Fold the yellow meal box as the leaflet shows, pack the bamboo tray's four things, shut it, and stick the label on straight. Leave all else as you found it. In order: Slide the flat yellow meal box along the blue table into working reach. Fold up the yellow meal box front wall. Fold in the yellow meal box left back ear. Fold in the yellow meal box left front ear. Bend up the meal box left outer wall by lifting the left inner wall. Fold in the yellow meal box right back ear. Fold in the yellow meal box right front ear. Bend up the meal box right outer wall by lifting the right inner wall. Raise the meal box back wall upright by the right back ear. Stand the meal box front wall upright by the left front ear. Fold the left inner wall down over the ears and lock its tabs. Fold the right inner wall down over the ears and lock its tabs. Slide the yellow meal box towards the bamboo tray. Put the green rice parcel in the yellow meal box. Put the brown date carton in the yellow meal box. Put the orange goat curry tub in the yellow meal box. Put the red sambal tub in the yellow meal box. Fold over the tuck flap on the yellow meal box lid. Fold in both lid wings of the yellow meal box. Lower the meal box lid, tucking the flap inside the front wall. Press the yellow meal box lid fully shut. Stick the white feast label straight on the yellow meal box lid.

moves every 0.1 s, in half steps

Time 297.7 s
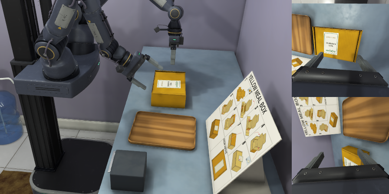C531 R510649534581558493443582505110e444545507 L534654589498598480509520597110e473553625

done
